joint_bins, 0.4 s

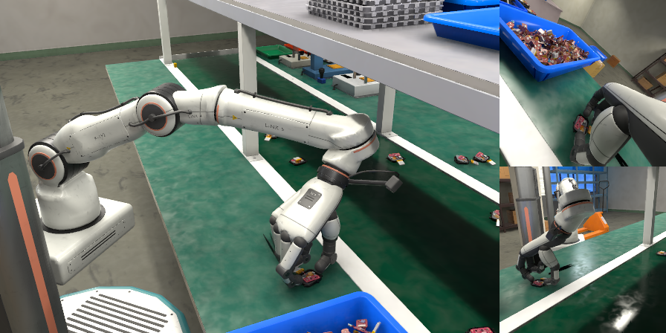R joints 85 58 41 -78 126 75, -20 -690 753, -4 1 -100, -90 44 4, 23, tips 24 35 155, 24 97 156, 9 62 100, -14 57 90, -30 56 81. Torso joints 290. Camera -763 -921 1363, 82 38 -43, 41 -91 -3

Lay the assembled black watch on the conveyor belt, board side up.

128 128 127 127 130 126 15 128 128 128 128 128 128 128 128 124 128 129 124 128 129 125 128
